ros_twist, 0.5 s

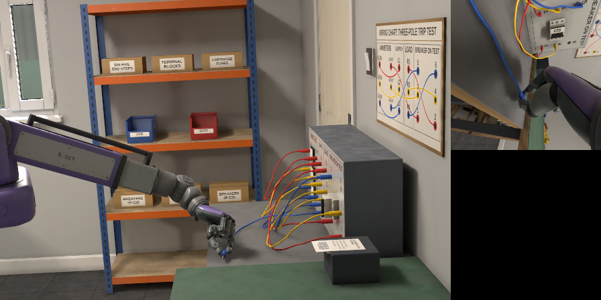R 622 -97 823, -22 -63 -74, 87 -47 15, 0, tips 15 39 121, 16 62 122, 7 33 73, -8 29 66, -17 31 59. Base. Camera 111 -1605 1391, 33 93 -18, 94 -34 -5

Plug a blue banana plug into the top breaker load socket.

twist: {linear: {x: -0.051, y: 0.090, z: -0.008}, angular: {x: -0.14, y: -0.25, z: 0.24}}
gripper: {position: 0.000}
thumb: {thumb_x: 0.000, thumb_y: 0.000, thumb_z: 0.000}
index: {index_x: 0.000, index_y: 0.000, index_z: 0.000}
middle: {middle_x: 0.000, middle_y: 0.000, middle_z: 0.000}
ring: {ring_x: 0.000, ring_y: 0.000, ring_z: 0.000}
little: {little_x: 0.000, little_y: 0.000, little_z: 0.000}
cmd_vel: {linear: {x: 0.000, y: 0.000}, angular: {z: 0.000}}
